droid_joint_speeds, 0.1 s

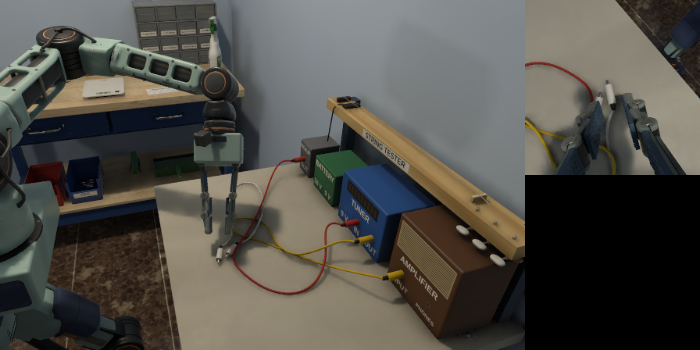R joints -74 79 -86 111 -130 -74 80, 414 11 880, -17 -51 -85, -95 32 -1, 28. Torso joints 320. Camera 302 -615 1390, 26 81 -53, 95 -31 1

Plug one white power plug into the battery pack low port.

[0.07, 0.07, 0.15, 0.12, 0.14, 0.20, -0.09, 0.80, 0.000]
